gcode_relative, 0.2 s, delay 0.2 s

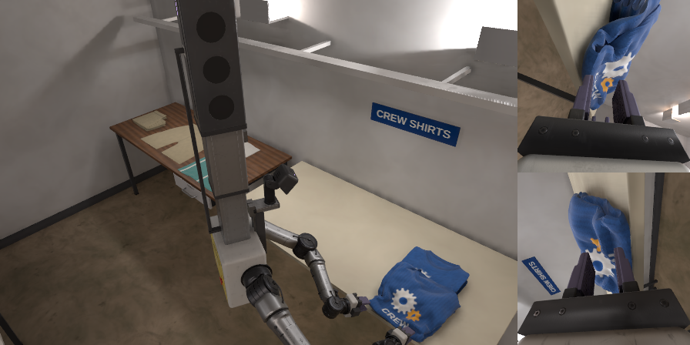R 593 -427 60, 88 32 -34, -32 -12 -94, 30. L 502 -235 61, 94 5 -34, 34 2 94, 30. Base. Camera -181 -1163 1529, 21 81 -55, 95 -29 -7

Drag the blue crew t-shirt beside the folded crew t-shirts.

T1 G91 G1 X3.7 Y-1.2 Z26.9 A-0.8 B1.7 C-0.6 S42.7
T2 G91 G1 X-5.1 Y3.8 Z19.3 A0.0 B0.7 C-0.7 S29.7
